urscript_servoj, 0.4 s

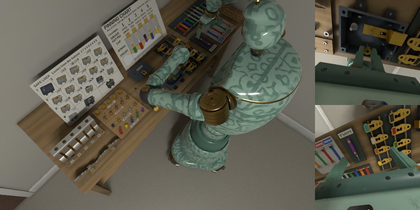R joints 93 68 -89 124 -126 109 -150, 381 -294 1045, 0 0 -100, 15 99 0, 110. L joints 67 15 -86 106 101 -115 -54, 357 4 913, 0 0 -100, -2 -100 0, 19. Torso joints 378. Base. Camera 28 653 1950, 25 -37 -89, -78 -63 4
servoj([1.6285, 1.1788, -1.5510, 2.1675, -2.1990, 1.9091, -2.6136]) # right
rq_move(0) # right
servoj([1.1742, 0.2537, -1.5027, 1.8429, 1.7644, -2.0066, -0.9387]) # left
rq_move(211) # left
set_torso([0.378])
set_base([0.000, 0.000, 0.0000])

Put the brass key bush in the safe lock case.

servoj([1.1503, 0.2528, -1.5060, 1.8265, 1.7317, -1.9917, -0.9603]) # left
rq_move(224) # left
